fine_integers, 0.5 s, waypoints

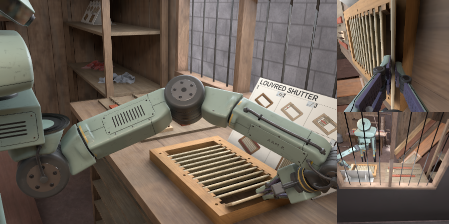R 751 -178 65, 0 75 -66, 0 -66 -75, 6. Base. Camera 168 -717 541, 44 84 -32, 89 -46 1
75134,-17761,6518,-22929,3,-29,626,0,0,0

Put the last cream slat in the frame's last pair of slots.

75026,-17205,9003,-23968,-30,334,38,12,18,1
